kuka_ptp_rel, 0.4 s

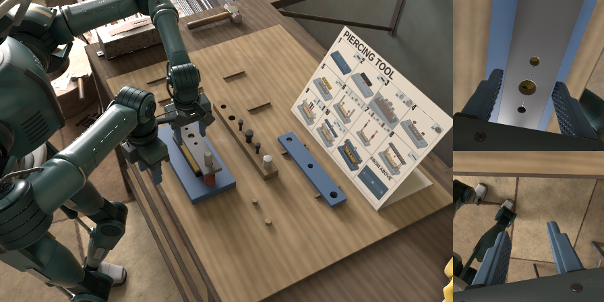R joints 125 37 -110 112 -64 82 24, 392 -129 228, 0 0 -100, 71 -71 0, 41. L joints 100 27 -103 98 -83 82 10, 453 85 116, 0 2 -100, -86 -50 -2, 57. Torso joints 428. Base. Camera 605 -768 1065, -4 65 -76, 100 6 -1

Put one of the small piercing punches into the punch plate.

R: PTP_REL {A1 0.06, A2 0.03, A3 0.03, A4 0.05, A5 0.03, A6 0.03, A7 0.04}
L: PTP_REL {A1 1.10, A2 0.05, A3 0.79, A4 -0.14, A5 1.14, A6 1.17, A7 -0.24}
